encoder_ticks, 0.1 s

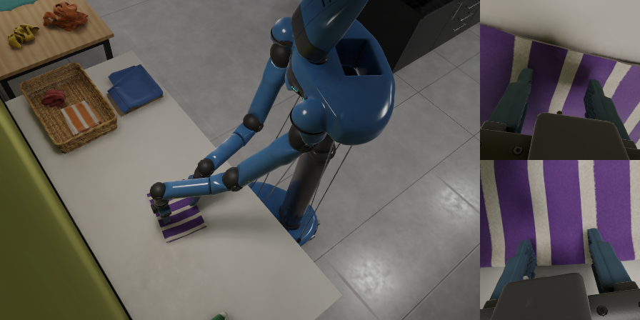R joints -42 17 73 -7 -69 18, 499 130 849, 35 16 -92, 43 -90 1, 59. L joints -1 34 50 0 -84 23, 620 209 847, -2 -1 -100, 39 -92 0, 59. Torso joints 762. Base. Camera 493 1043 2554, -13 -54 -83, -99 11 8
1567,2242,2882,1964,1267,2254,59,2041,2431,2613,2052,1089,2314,59,762,0,0,2048

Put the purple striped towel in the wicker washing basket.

1540,2262,2816,1933,1306,2346,59,2027,2481,2482,2052,1171,2305,59,762,0,0,2048
